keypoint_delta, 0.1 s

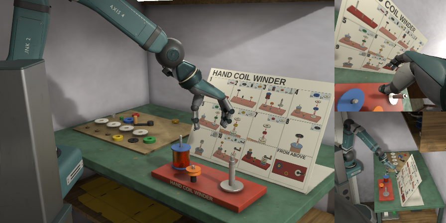R 109 340 996, 0 100 -1, 97 0 22, 62, tips 15 8 124, 23 86 125, 6 85 125. Base. Camera 495, -1 29 96, 100 4 0

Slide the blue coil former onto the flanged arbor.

R477507550503501494498500511t500500500i500500500m500501500
